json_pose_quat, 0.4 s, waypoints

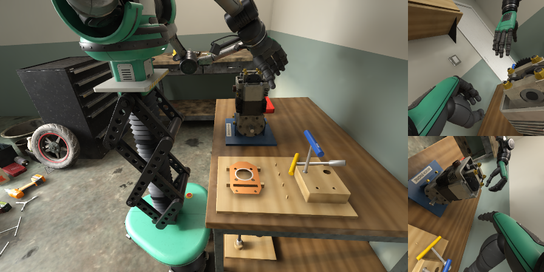R 465 -121 1070, 50 -19 -84, 26 96 -6, 96, tips 15 -21 119, 22 117 119, 4 135 117, -15 130 111, -33 115 94. L 534 166 1041, 32 -49 -81, -42 69 -59, 16, tips 15 -31 124, 21 -62 125, 4 -62 125, -12 -63 122, -28 -65 109. Base. Camera 313 -736 1242, -11 85 -51, 99 9 -6
{"right": {"position": [0.465, -0.121, 1.070], "rotation": [0.271, 0.118, 0.953, -0.066], "gripper": 0.096, "thumb": [0.015, -0.021, 0.119], "index": [0.022, 0.117, 0.119], "middle": [0.004, 0.135, 0.117], "ring": [-0.015, 0.130, 0.111], "little": [-0.033, 0.115, 0.094]}, "left": {"position": [0.534, 0.166, 1.041], "rotation": [0.093, -0.257, 0.916, -0.295], "gripper": 0.016, "thumb": [0.015, -0.031, 0.124], "index": [0.021, -0.062, 0.125], "middle": [0.004, -0.062, 0.125], "ring": [-0.012, -0.063, 0.122], "little": [-0.028, -0.065, 0.109]}, "base": [0.000, 0.000, 0.000]}

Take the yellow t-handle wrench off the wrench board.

{"right": {"position": [0.501, -0.147, 0.912], "rotation": [0.286, 0.186, 0.936, -0.087], "index": [0.022, 0.118, 0.119], "middle": [0.005, 0.135, 0.117], "little": [-0.034, 0.116, 0.094]}, "left": {"ring": [-0.012, -0.062, 0.122], "little": [-0.028, -0.064, 0.109]}}
